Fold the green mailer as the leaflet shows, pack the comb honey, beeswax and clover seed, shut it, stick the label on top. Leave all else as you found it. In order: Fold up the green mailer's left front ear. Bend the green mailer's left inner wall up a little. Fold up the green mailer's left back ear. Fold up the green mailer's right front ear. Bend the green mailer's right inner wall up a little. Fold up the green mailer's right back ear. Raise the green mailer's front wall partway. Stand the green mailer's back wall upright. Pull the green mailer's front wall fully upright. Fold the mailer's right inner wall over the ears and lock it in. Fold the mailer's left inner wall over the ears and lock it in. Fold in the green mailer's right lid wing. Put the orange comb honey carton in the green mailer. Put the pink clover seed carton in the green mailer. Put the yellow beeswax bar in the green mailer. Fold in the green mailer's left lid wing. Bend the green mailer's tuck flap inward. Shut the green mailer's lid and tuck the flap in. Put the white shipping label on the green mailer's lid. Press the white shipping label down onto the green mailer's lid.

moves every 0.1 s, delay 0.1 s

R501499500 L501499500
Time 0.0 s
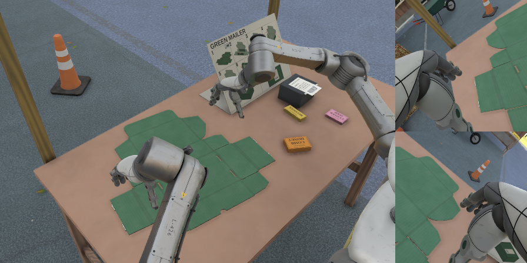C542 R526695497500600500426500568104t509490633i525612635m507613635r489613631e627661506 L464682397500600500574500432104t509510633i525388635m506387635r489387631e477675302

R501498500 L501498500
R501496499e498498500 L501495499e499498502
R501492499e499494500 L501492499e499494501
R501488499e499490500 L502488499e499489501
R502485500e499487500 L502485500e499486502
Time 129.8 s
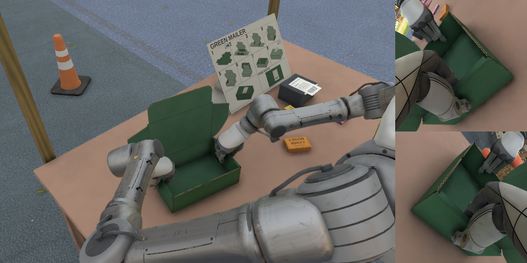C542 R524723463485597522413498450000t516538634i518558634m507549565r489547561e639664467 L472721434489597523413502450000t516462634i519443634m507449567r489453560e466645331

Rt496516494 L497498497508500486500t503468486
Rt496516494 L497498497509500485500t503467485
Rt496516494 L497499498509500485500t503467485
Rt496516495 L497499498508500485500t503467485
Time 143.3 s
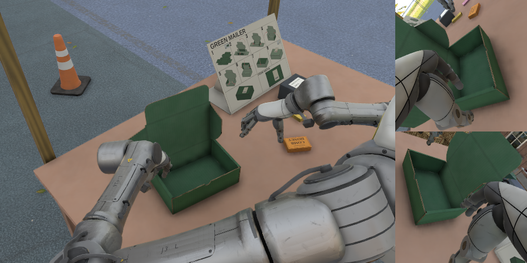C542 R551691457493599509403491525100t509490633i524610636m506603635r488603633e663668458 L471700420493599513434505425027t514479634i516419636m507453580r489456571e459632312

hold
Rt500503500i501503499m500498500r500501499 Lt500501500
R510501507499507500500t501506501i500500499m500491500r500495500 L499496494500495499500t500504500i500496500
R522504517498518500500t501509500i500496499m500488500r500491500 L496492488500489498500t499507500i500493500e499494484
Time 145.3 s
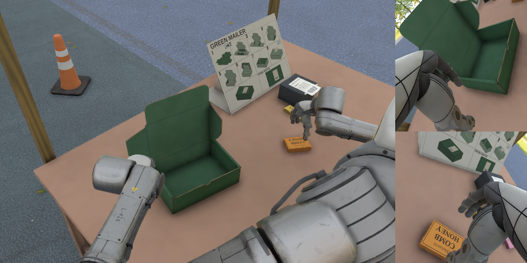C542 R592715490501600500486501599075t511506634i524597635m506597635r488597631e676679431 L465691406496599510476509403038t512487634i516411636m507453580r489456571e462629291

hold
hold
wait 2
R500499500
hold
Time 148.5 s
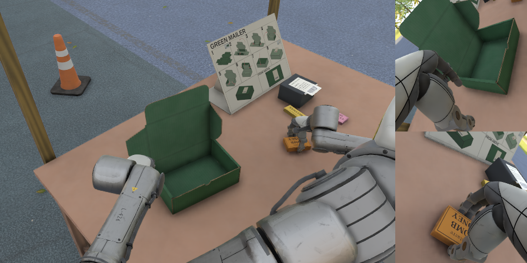C542 R592729490500600500486500599052t513517634i525585635m507585635r489585631e675681426 L465691406496599510476509403038t512487634i516411636m507453580r489456571e462629291

R501455500t500511499
R500454499t500511498i499494499
R498455497499499500500t500511498r500498500e496495517
R494459494499497500500t500511498e494496518
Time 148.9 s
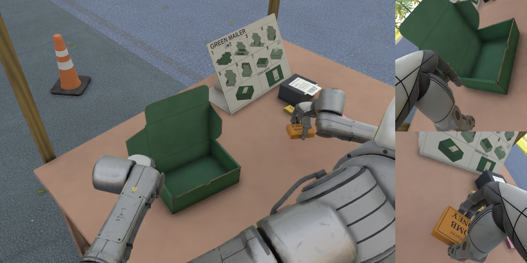C542 R592711490500600500486500599052t513517634i525585635m507585635r489585631e676679430 L465691406496599510476509403038t512487634i516411636m507453580r489456571e462629291

R487469486500494500500t500511499e490499514
R479479479500492500500t500511499e485502510
R470489471500489500500t500511499
R464495465500486500500t500511499
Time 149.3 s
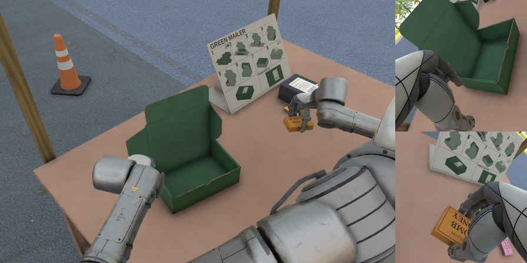C542 R585700484499600500477500597052t513517634i525585635m507585635r489585632e673678435 L465691406496599510476509403038t512487634i516411636m507453580r489456571e462629291

R461498462500485500500t500511499m500497500
R461498462499484500500t500511499e474507505
R461498462499484500500t500511499e472506505
R461498463499485500500t500511499r500498499e471506504
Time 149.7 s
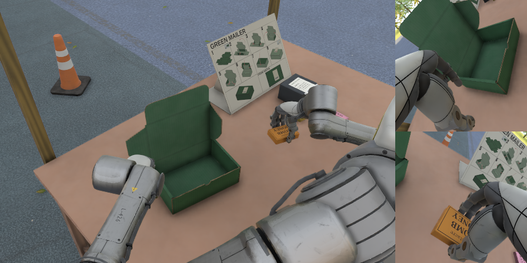C542 R569699469500600500456500590052t513517634i525585635m507585635r489585632e663681436 L465692406496599510476509403038t512487634i516411636m507453580r489456571e462629291

R460498463500485501500t500511499e468506503
R460498464500485501500t499511499e467505503
R459498466499485501500t499511499e465504503
R457498468499485501500t499511498r500499500e463502504
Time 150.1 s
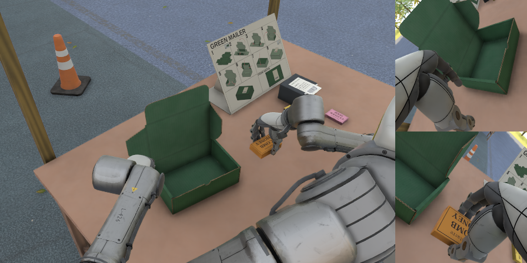C542 R552699454500600501438499579052t513517634i525584635m507585635r488584631e650684437 L465691406496599510476509403038t512487634i516411636m507453580r489456571e462629291

R456499470499484501500t499512498
R455499472499484500500t499512498
R454499475500485500500t499511499i500494500
R453500479500485501500t499511499
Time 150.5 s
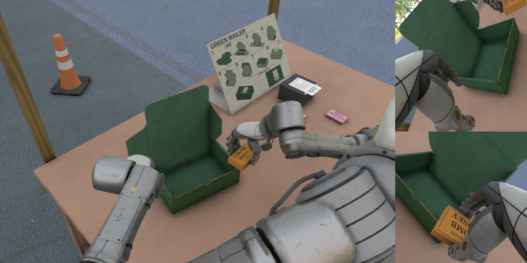C542 R533698441500600500422500563051t513517634i525585635m507585635r488585631e634684439 L465691406496599510476509403038t512487634i516411636m507453580r489456571e462629291

R453501486499485501500t499511499
R451502493499485501500t499511498e463487514
R450503501499485501500t499511498
R449503506500485501500t499511498
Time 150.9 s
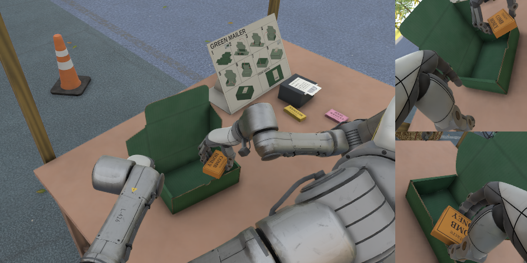C542 R512700436501600500410501545051t513517634i525585636m507585635r488585631e618681442 L465691406496599510476509403038t512487634i516411636m507453580r489456571e462629291

R448503510500485502500t499511498
R451503510499486502500t499511498
R469502508499491502500t499511498
Rt499511499
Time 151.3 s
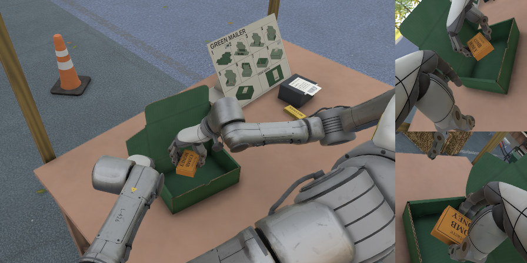C542 R491701439501600500403501525051t513517634i525585636m507585635r488585631e602673448 L465692406496599510476509403038t512487634i516411636m507453580r489456571e462629291

Rt499511499
Rt498511499
Rt498511498
Rt498511498
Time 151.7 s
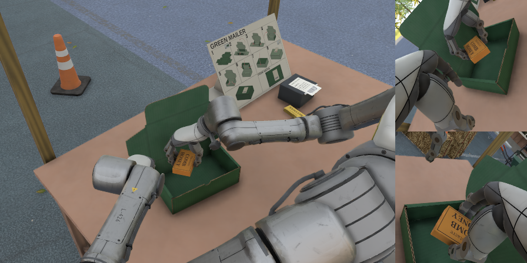C542 R491701440499600500403499524051t513517634i525585636m507585635r488585631e600672448 L465691406496599510476509403038t512487634i516411636m507453580r489456571e462629291

Rt498511498
Rt498511499
Rt498511499
Rt498511499
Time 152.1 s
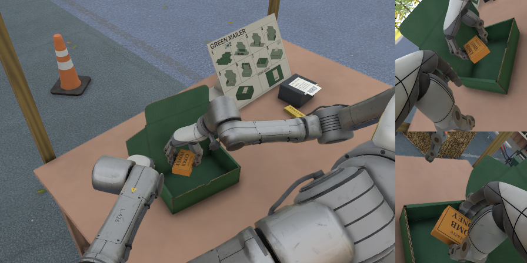C542 R490702440499600500403499524051t513517634i525585636m507585635r488585631e600672448 L465692406496599510476509403038t512487634i516411636m507453580r489456571e462629291

Rt498511498
Rt498511498
R501509501t498511498
R500525501t498511498
R500537502t498511499
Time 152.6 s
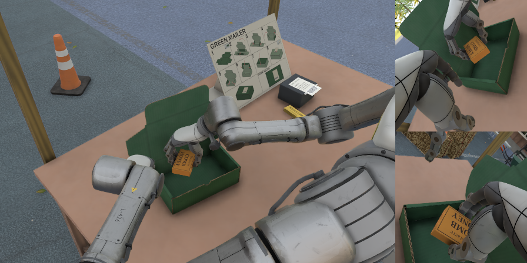C542 R490703440499600500403499524051t513517634i525585636m507585635r488585631e601672448 L465691406496599510476509403038t512487634i516411636m507453580r489456571e462629291

R500541502t498511499
R500540502t498511499e502505492
R500536501t498511498e500504493
R501529500t499505500i500497500m500499500r500499500
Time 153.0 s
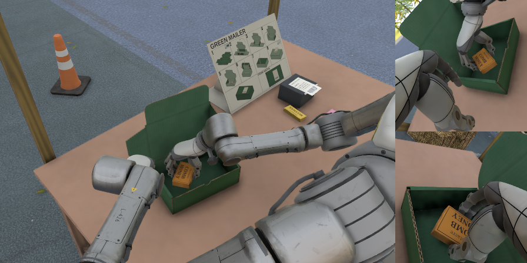C542 R490719441500600500403500524051t513517634i525585636m507585635r488585631e602675444 L465691406496599510476509403038t512487634i516411636m507453580r489456571e462629291

R502521500t500500499i500499500m500499500r500499500
R501511500t500499500i500501500m500501500r500501500
hold
Rt500500501i500502500m500502500r500502500
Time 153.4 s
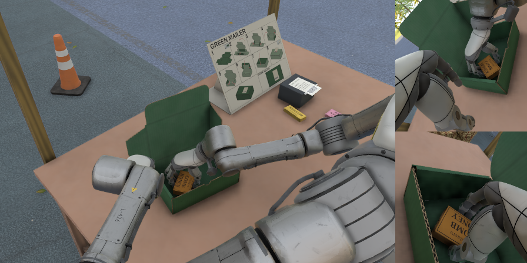C542 R490729441500600500403500524054t513515634i525585636m507585636r488585631e603676442 L465691406496599510476509403038t512487634i516411636m507453580r489456571e462629291

Rt500499500m500502500r500502500
Rt499496500i500505500m500505500r500505500
R502499500t499495500i500506500m500505500r500506500
hold
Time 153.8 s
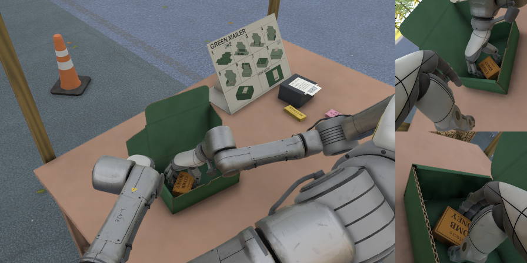C542 R489729441499600500403499524058t513514634i525588636m507588635r488588631e603676442 L465691406496599510476509403038t512487634i516411636m507453580r489456571e462629291

Ri500502500
R501499500
hold
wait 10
R502484499m499501500r500501500
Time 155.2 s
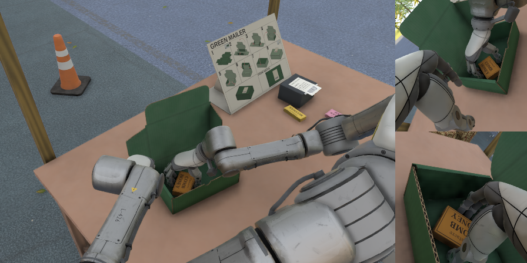C542 R489729441499600500403499524066t512509634i525592636m507592635r488592631e603676442 L465691406496599510476509403038t512487634i516411636m507453580r489456571e462629291

R502468499
R502453498m500501500
R504447496
R509448495500499499500
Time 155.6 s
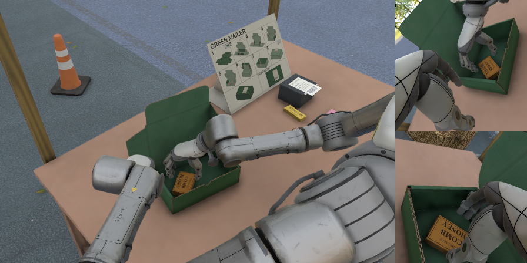C542 R490715440499600500403499524067t512509634i525592636m506593635r488593631e603675444 L465691406496599510476509403038t512487634i516411636m507453580r489456571e462629291

R517455494500498499500e502491516
R533470493500495499500
R548486492500493499500
R556495493500491500500
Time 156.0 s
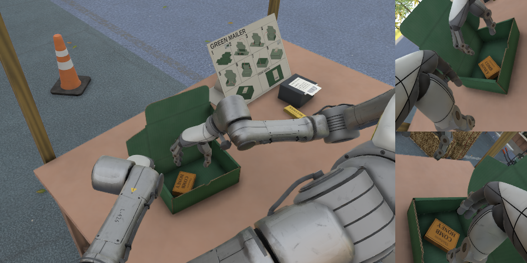C542 R499700438499600500402499520067t512509634i525592636m507593635r488593631e606673450 L465692406496599510476509403038t512487634i516411636m507453580r489456571e462629291

R558498496500491499500
R557499502499491499500
R555500509499491499500
R554500517500491499500
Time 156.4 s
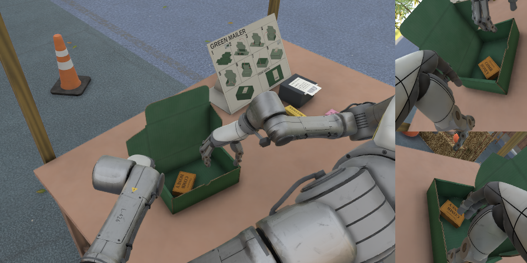C542 R522698437499600500400499508067t512509634i525592636m507593635r488593631e626674455 L465691406496599510476509403038t512487634i516411636m507453580r489456571e462629291

R553500524500491499500
R552500529499491499500
R551500531499491499500
R550500532500491499500
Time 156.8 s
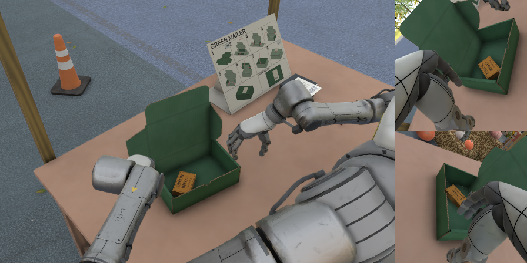C542 R543698447499600500400499495067t512509634i525592636m507593635r488593631e650667463 L465691406496599510476509403038t512487634i516411636m507453580r489456571e462629291

R548500533500491499500
R547500535500492500500
R545500537500492500500
R545500537500492499500
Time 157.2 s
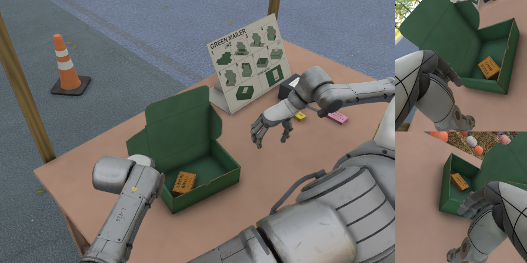C542 R562699461499600500402499482067t512509634i525592636m507593635r488593631e672651470 L465691406496599510476509403038t512487634i516411636m507453580r489456571e462629291

R545500537500491499500
R545500537499491500500
R545500537499492500500
R545499536500492499500
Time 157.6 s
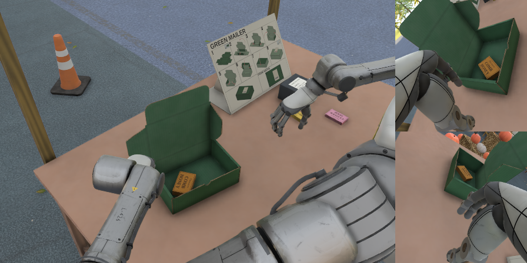C542 R581699477499600500405499470067t512509634i525592636m507593635r488593631e687628474 L465691406496599510476509403038t512487634i516411636m507453580r489456571e462629291

R545500536500491499500
R544500536500491499500
R544500536500491499500
R544499535500491499500
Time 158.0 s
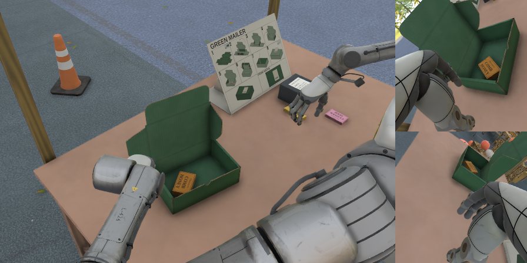C542 R599699492500600500409500458067t512509634i525592636m507593635r488593631e693612474 L465691406496599510476509403038t512487634i516411636m507453580r489456571e462629291

R545500535500491499500
R545500535500491499500
R545501535500491499500
R544501535499491499500
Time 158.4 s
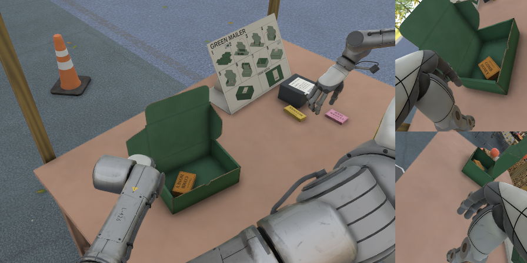C542 R618699508499600501415500447067t512509634i525592636m507593635r488593631e696608473 L465691406496599510476509403038t512487634i516411636m507453580r489456571e462629291

R544501535499491499500
R543502535500491499500
R541505532500492499500
R533514524500493498500
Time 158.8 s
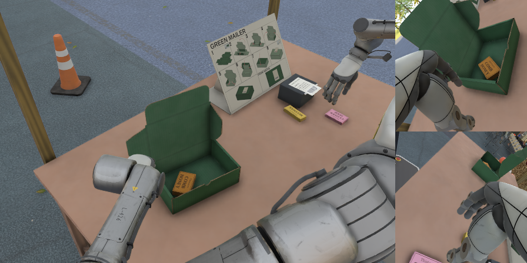C542 R636699523499600500422499437067t512509634i525592636m507593635r488593631e694612474 L465691406496599510476509403038t512487634i516411636m507453580r489456571e462629291

R523524516500495498500
R511536508e479527506
R504541502e479528505
R500529498
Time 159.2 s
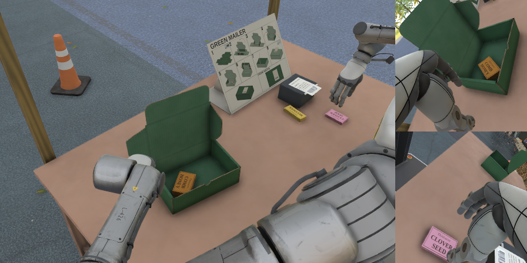C542 R644710530499600500425499433067t512509634i525592636m507593635r488593631e687621476 L465691406496599510476509403038t512487634i516411636m507453580r489456571e462629291

hold
R499500497501499499500
R500499497
R500501498t500499500i500501500
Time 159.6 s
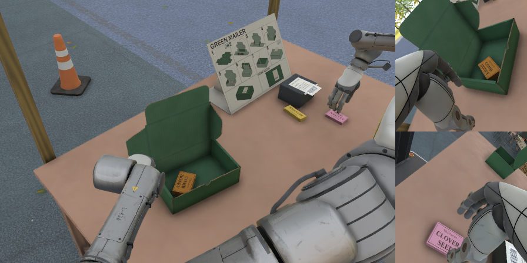C542 R644716530500600500426500433067t512509634i525592636m507593635r488593631e684626477 L465691406496599510476509403038t512487634i516411636m507453580r489456571e462629291

R500511499
R499522499
R499526498
R500524498t500501500i500499500m500498500r500498500
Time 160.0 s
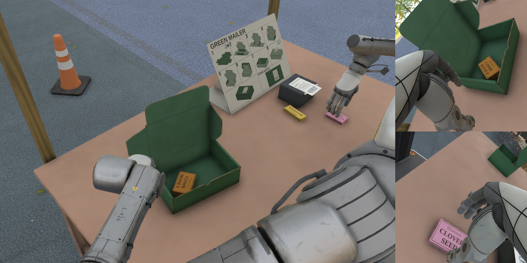C542 R644722530500600500426500433068t512509634i525593636m507593635r488593631e682629477 L465691406496599510476509403038t512487634i516411636m507453580r489456571e462629291

R500520498t501504500i500496500m500495500r500495500
R500516498r500495500
R500508498t501504500i500496500m500495500r500495500
R500502499t501504500i500496500m500495500r500495500
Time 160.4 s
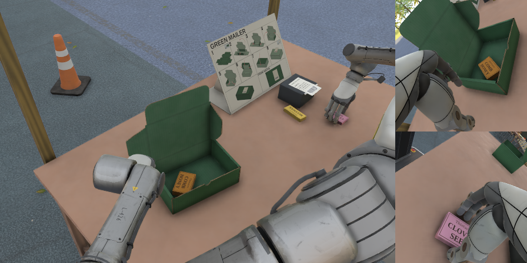C542 R644730530500600500426500433061t512512634i525590636m507588635r488589631e676636477 L465691406496599510476509403038t512487634i516411636m507453580r489456571e462629291

Rt501504500i500495500m500495500r500495500
Rt501504500i500495500m500495500r500495500
Rt501504500i500494500m500495500r500495500
Rt501504500i500494500m500495500r500495500
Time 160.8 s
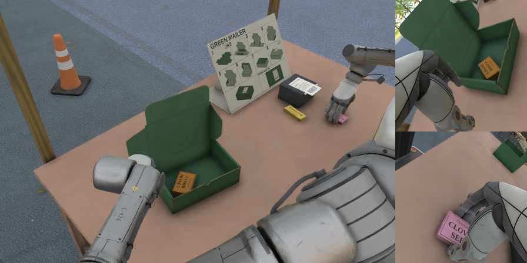C542 R644730530500600500426500433051t513516634i525584636m507582636r488583631e676636477 L465691406496599510476509403038t512487634i516411636m507453580r489456571e462629291

Rt500499500i500494500m500499500r500495500
Rt500501500i500498500m500499500r500501500
Rt500506499i499498499m500499499r501500500
Rt501512499i499496499m500497499
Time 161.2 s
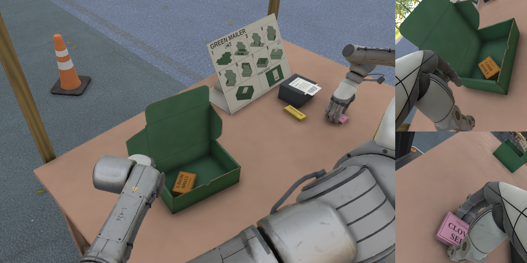C542 R644730530500600500426500433049t513515634i525580636m507580636r488580631e676636477 L465691406496599510476509403038t512487634i516411636m507453580r489456571e462629291

Rt501514498i499494499m500496499r500498500
Rt501512498
Rt501512499i500492499m500495499
Rt500511499
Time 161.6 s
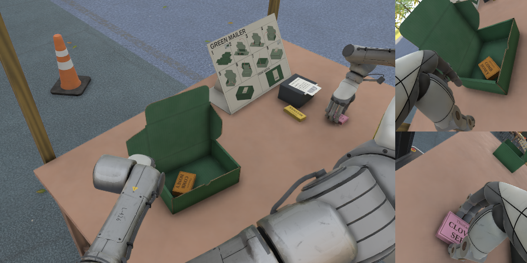C542 R644730530500600500426500433045t513518634i525580636m507580635r489580631e676636477 L465691406496599510476509403038t512487634i516411636m507453580r489456571e462629291

Rt500511499r500498499
Rt500512498i499494499
R499498498t500512498r500498500
Rt500512498r500499500
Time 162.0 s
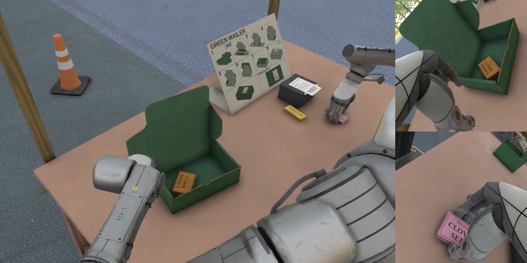C542 R644730530500600500426500433045t513518634i525579636m507579635r489579631e676636477 L465691406496599510476509403038t512487634i516411636m507453580r489456571e462629291

Rt500512498
R500499498t500512498r500498500
Rt500511498
Rt500511499
R500488499t500511499
R500470499t500511499i500494499
